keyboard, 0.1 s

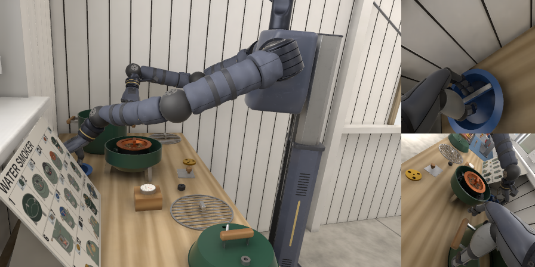R -270 354 1288, 0 100 -1, 13 -1 -99, 96, tips 15 -12 123, 24 106 124, 6 106 125, -10 40 66, -21 39 60. L -414 465 939, 1 100 0, 94 -1 35, 23, tips 16 -27 124, 23 -65 126, 6 -65 125, -10 -40 66, -22 -39 59. Base. Camera 1251, 3 30 95, 100 -8 0

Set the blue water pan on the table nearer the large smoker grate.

L> x8 thumb -1 -1 0 index 0 2 0 middle 0 1 0
